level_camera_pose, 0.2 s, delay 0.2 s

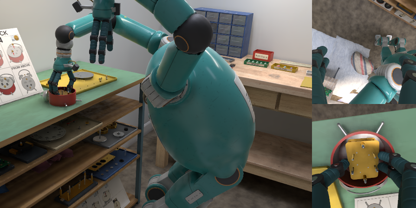R -356 510 1426, -5 100 -7, -54 -9 -84, 51, tips 0 -35 145, 12 33 146, -12 33 146. L -130 231 991, 0 100 0, 11 0 99, 126, tips 0 75 145, 12 -74 147, -12 -74 147. Base. Camera 559, 2 36 93, 100 -6 0
R411628607495600493446491416051t500500500i500500500m500500500 L468558498500600500511500599126t500500500i500500500m500500500 B500500500

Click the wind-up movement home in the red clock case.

R411626607496600494446493416030t500511498i500493499m500493499 L467558498
